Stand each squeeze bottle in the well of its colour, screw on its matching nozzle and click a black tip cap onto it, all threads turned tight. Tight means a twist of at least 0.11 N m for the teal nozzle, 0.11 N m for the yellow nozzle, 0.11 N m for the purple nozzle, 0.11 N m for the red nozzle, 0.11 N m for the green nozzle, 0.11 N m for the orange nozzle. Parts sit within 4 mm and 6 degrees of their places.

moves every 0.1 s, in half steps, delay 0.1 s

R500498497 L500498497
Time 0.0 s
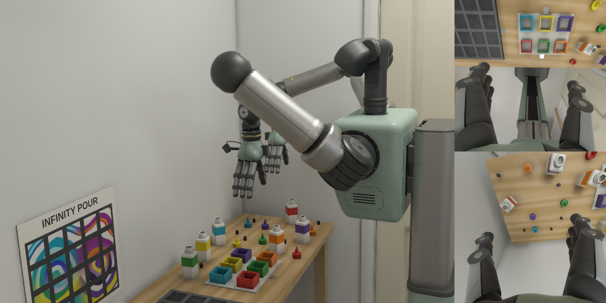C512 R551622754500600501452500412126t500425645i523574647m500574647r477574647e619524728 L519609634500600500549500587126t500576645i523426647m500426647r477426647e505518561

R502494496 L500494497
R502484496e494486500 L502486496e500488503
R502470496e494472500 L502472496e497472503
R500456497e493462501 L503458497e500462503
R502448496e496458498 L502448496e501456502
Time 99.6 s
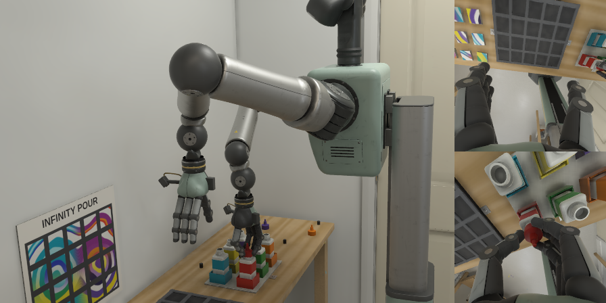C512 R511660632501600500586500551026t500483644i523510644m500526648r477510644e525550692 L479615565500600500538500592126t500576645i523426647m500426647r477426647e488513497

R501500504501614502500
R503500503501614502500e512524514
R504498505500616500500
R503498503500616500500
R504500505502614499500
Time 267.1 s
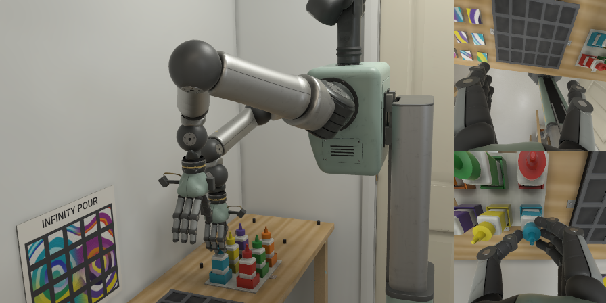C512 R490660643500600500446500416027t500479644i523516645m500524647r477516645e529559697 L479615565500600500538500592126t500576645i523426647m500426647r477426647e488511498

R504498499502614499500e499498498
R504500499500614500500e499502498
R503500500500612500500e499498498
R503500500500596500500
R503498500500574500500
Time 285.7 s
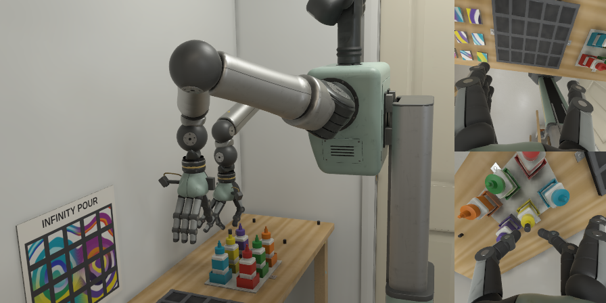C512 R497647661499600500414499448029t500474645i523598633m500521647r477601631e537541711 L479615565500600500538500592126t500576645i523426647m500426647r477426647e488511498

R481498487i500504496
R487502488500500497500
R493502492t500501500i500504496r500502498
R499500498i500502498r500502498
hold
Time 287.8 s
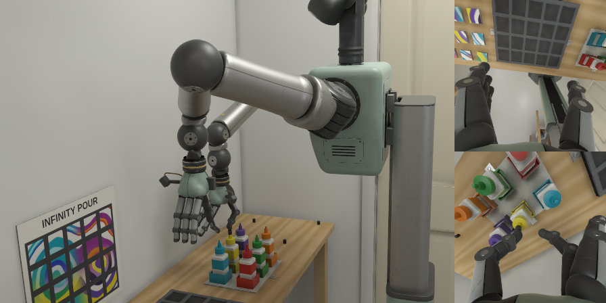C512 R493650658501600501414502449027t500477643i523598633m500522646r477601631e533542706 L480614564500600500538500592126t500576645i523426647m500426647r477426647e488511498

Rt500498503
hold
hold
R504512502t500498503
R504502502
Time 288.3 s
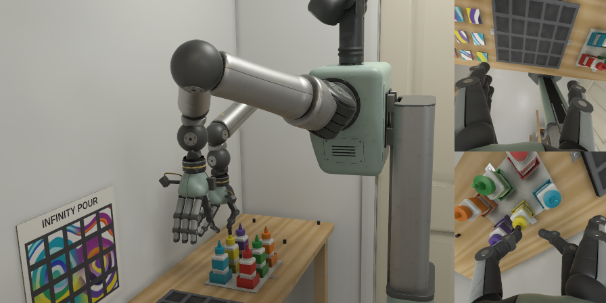C512 R493649658502600501414502449027t500477645i523598633m500522646r477601631e533542706 L479615564500600500538500592126t500576645i523426647m500426647r477426647e488511498

R504494502
R505488503t500498502
R517488507t500499501
R526492512t500501499
R527498513
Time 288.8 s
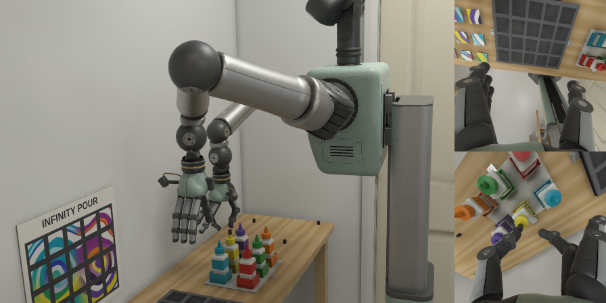C512 R496647660500600500414500449029t500475647i523598633m500522646r477601631e536541710 L479615565500600500538500592126t500576645i523426647m500426647r477426647e488511498

R522504513t500501498
R515516508t500501499
R507526505
R501522502
R502512499
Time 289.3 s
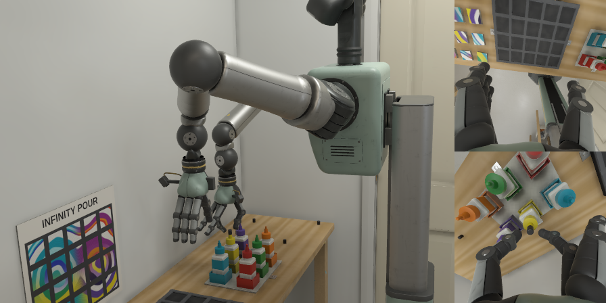C512 R498652662500600500414500449028t500476645i523598633m500522646r477601631e538543712 L479615565500600500538500592126t500576645i523426647m500426647r477426647e488511498

hold
hold
hold
hold
Rt500503499m500499500r500502498
R501500502500502500500t500506499m500496500
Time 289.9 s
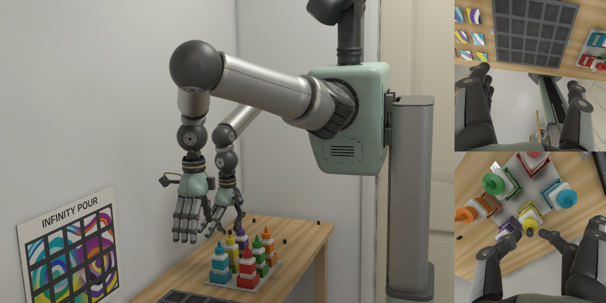C512 R498652661500600500414500449027t500477645i523598633m500522646r477601631e538544711 L479615565500600500538500592126t500576645i523426647m500426647r477426647e488511498

Rt500506500m500492501
R503498500500498500500t500505500m500491500
Rt500504500m500495500
Rt500505500m500496500
R503498500t500502499m500497499r500502498
R503496500t500505498i500503497m500492497r500500499
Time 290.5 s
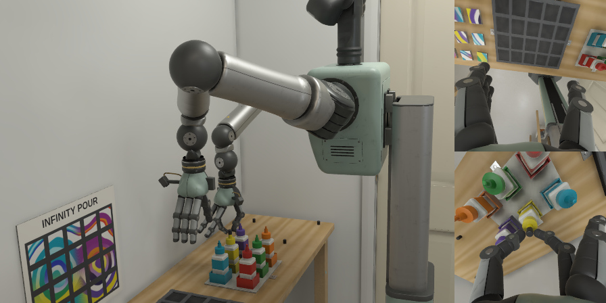C512 R498652661500600500414500448012t500484645i523598633m500513647r477600631e538544711 L479615565500600500538500592126t500576645i523426647m500426647r477426647e488511498

Rt500507497i500499500m500487495r500497503
R503496500t500508497i500496503m500487495r500494505
R503496500i500495504r500494505
Ri500497502r500494504
Ri500498501r500495504
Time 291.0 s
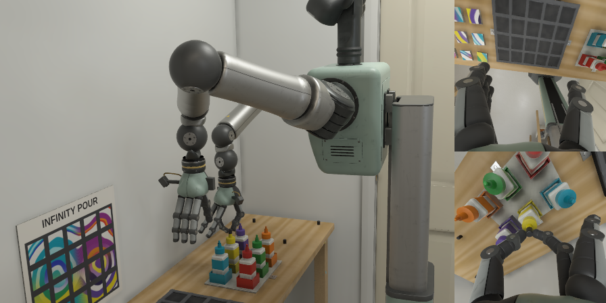C512 R498652661500600500414500448008t500485644i523591639m500511646r477594637e538543711 L479615565500600500538500592126t500576645i523426647m500426647r477426647e488511498

Rr500496502
Ri500497502r500495503
Ri500495503
Rt500506498i500496502m500492497r500497502
R503502500t500502499i500500499m500497499r500501500
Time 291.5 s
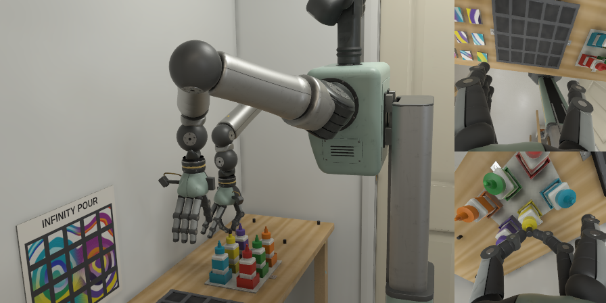C512 R498652661500600500414500448008t500485644i523586642m500511646r477586641e538543711 L479615565500600500538500592126t500576645i523426647m500426647r477426647e488511498

R503504500t500499500i500504498m500501500r500503498
hold
R503500500t500499500r500502499
Rt500499500m500501500
Rt500497500i500500499m500503500r500505497
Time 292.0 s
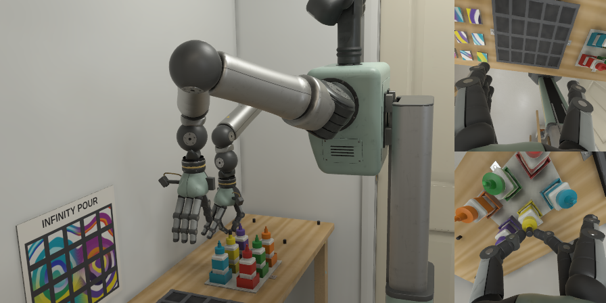C512 R498652661500600500414500448011t500483644i523590639m500512646r477587641e538544711 L479615565500600500538500592126t500576645i523426647m500426647r477426647e488511498

R501494502t500492500i500504497m500509500
R501488502t500490500i500505496m500511500r500510493
R504470505t500493500i500513490r500507495e504478505
R506456510i500511492e508466509
R509460535i500510492r500504497
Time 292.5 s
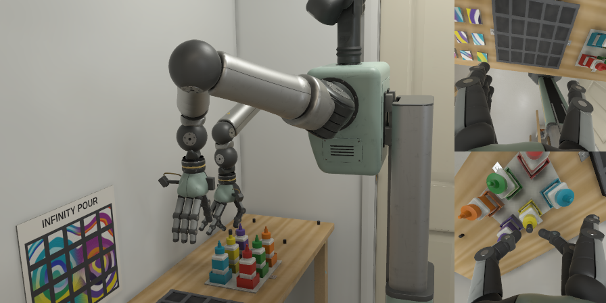C512 R498647662500600500414500448031t500475645i523597634m500523646r477595635e539540713 L479614565500600500538500592126t500576645i523426647m500426647r477426647e488511498

R517478562i500504496r500504496
R522504589i500503497r500504496
R524526607i500502498r500504497
R525542614e558514542
R526550610e551516535
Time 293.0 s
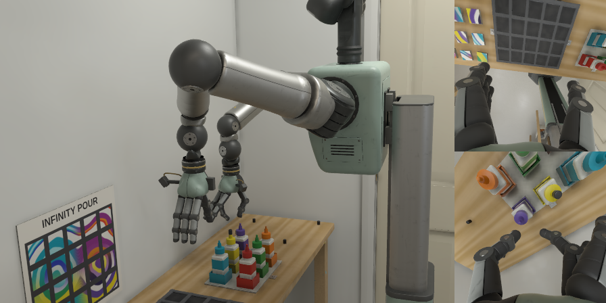C512 R503649686500600500414500448032t500474645i523602630m500524646r477598634e553539725 L479615565500600500538500592126t500576645i523426647m500426647r477426647e488511498

R525554608501500502500r500504496e549522529
R524560607r500504496e544528523
R523560602e540542518
R524562601
R523562594
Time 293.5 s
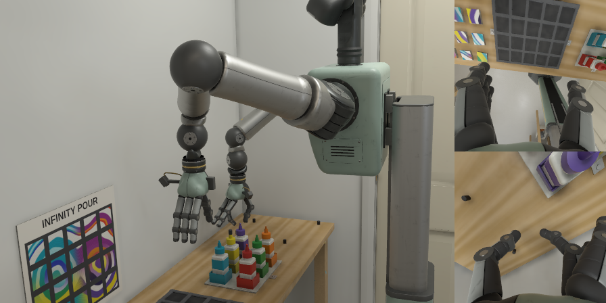C512 R510666715501600500414500448032t500474645i523602629m500524646r477598633e565548731 L479614565500600500538500592126t500576645i523426647m500426647r477426647e488511498

R517552578
R514540559
R510528539
R506514519
hold
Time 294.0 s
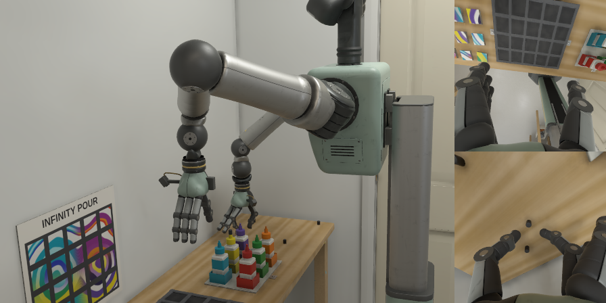C512 R513676730500600500414500448032t500474645i523602629m500524646r477598633e568553731 L479615565500600500538500592126t500576645i523426647m500426647r477426647e488511498

hold
hold
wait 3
R499498496
hold
hold
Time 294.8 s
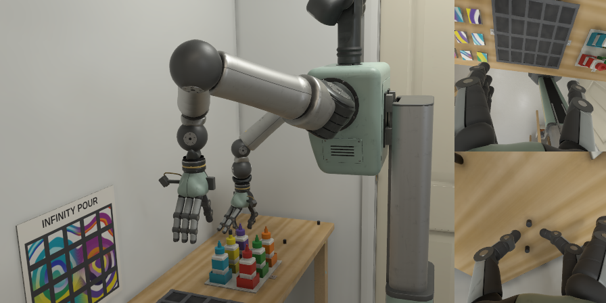C512 R512676730500600500414500448032t500474645i523602629m500524646r477598633e567553731 L479614565500600500538500592126t500576645i523426647m500426647r477426647e488511498

hold
R503516497t500503500m500497500
R503532497t500504500m500496500
R503532497m500496500
R502524499t500504500m500496500
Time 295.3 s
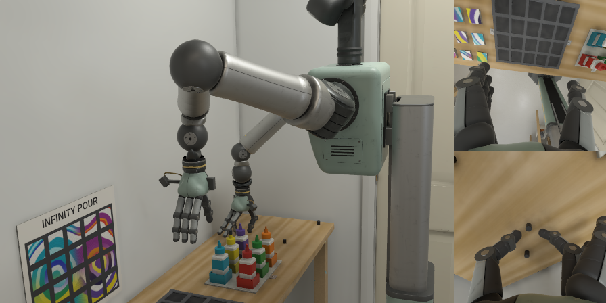C512 R512682730500600500414500448026t500477644i523602629m500521646r477598633e566557730 L479615565500600500538500592126t500576645i523426647m500426647r477426647e488511498

R503520497t500504500m500496500
R504516499t500504500m500496500
Rt500504500m500496500
R502500499t500504500m500496500
Rt500504500m500496500
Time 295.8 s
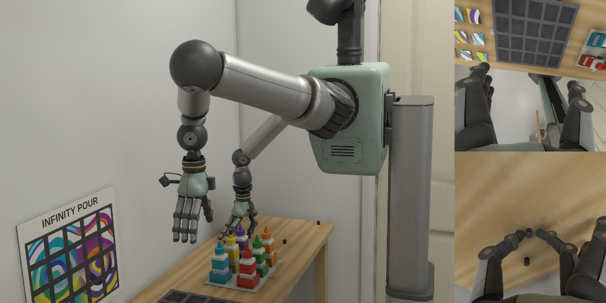C512 R513685729500600500414500448016t500482644i523602629m500516646r477598633e565559729 L479614565500600500538500592126t500576645i523426647m500426647r477426647e488511498

Rt500504500m500496500
Rt500504500m500495500
Rt500504500m500495500
Rt500501500i500499501m500496499r500504497
Rt500502499i500495504m500496498r500501499
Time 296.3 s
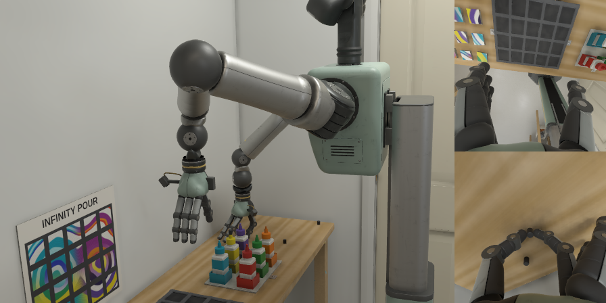C512 R512685729500600500414500448010t500485645i523602629m500513647r477599633e565559729 L479614565500600500538500592126t500576645i523426647m500426647r477426647e488511498

Rt500504498i500494505m500493497r500499500
Ri500494505m500494498r500497502
R502496499t500504499i500494505r500495504
R500478494i500494504r500495504
R501458486i500496503r500494504e504472507
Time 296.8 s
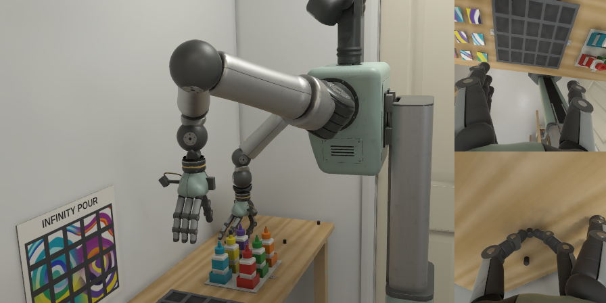C512 R512683729500600500414500448009t500485645i523594636m500512647r477595635e565558729 L479615565500600500538500592126t500576645i523426647m500426647r477426647e488511498

R500442466e505460509
R497432447
R496422432
R493418422
R495420417
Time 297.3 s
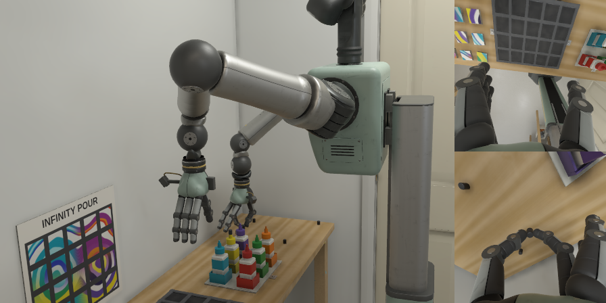C512 R511665714500600500414500448009t500485645i523592638m500512647r477591638e568548732 L479614565500600500538500592126t500576645i523426647m500426647r477426647e488511498

R493422413
R494428410e471468488 Le498498504
R492436409e462470483
R493452413e456480480
R496468419e456490480
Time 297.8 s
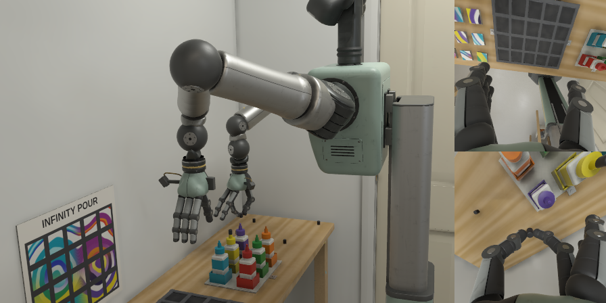C512 R509647690499600500414500448009t500485645i523592638m500512647r477591638e561540729 L479615565500600500538500592126t500576645i523426647m500426647r477426647e488511498

R497488439e462500480
R499504459e473508481
R500506479e481506490
hold
hold
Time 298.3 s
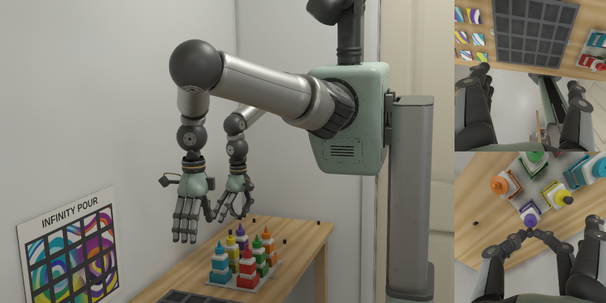C512 R508646680500600500414500448009t500485645i523592638m500512647r477591638e554541725 L479615565500600500538500592126t500576645i523426647m500426647r477426647e488511498

hold
hold
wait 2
R503500500
R504500502
hold
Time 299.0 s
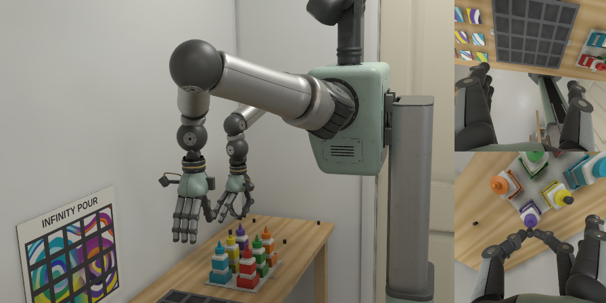C512 R508647681500600500414500448009t500485645i523592638m500512647r477591638e555541726 L479615565500600500538500592126t500576645i523426647m500426647r477426647e488511498

hold
hold
R500502500498500501500
R500506500
R500510500498500501500
R502512499
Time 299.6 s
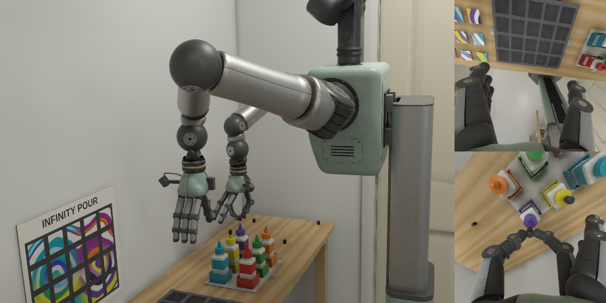C512 R508648681499600499414499448009t500485645i523592638m500512647r477591638e555541726 L479615565500600500538500592126t500576645i523426647m500426647r477426647e488511498

R503512500
R503508500
R502508499
R502508499
R503510500
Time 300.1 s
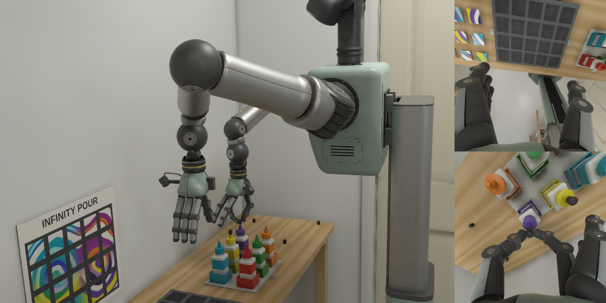C512 R508651681499600499414499448009t500485645i523592638m500512647r477591638e555543725 L479615565500600500538500592126t500576645i523426647m500426647r477426647e488511498

R502508499
hold
hold
hold
Rt500503499m500495498
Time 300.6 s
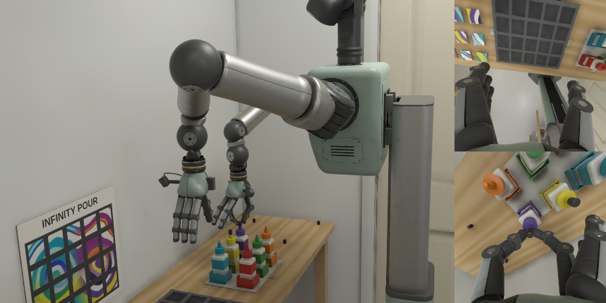C512 R508652680499600499414499448009t500485645i523592638m500512647r477591638e554544725 L479615565500600500538500592126t500576645i523426647m500426647r477426647e488511498

R501500502500502500500t500501500m500498500
Rt500499500m500501500
R503500500500498500500
R503498500t500499500m500501500
R503496500t500498500m500501500
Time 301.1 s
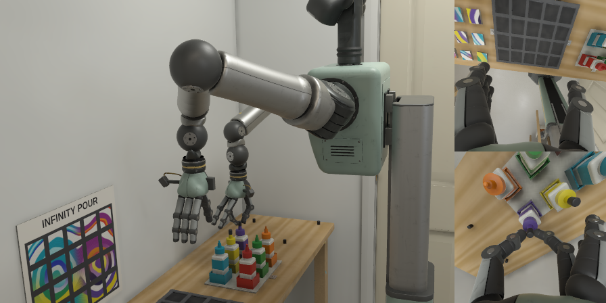C512 R508652681499600499415499448011t500484645i523592638m500514647r477591638e554544725 L479615565500600500538500592126t500576645i523426647m500426647r477426647e488511498

R503490500t500496500m500503500
R503484500t500493500i500503497m500507500r500504498
R502480499t500493500i500507495m500508500r500507495
R500478497i500508493r500508494
R492482494i500507494r500507494
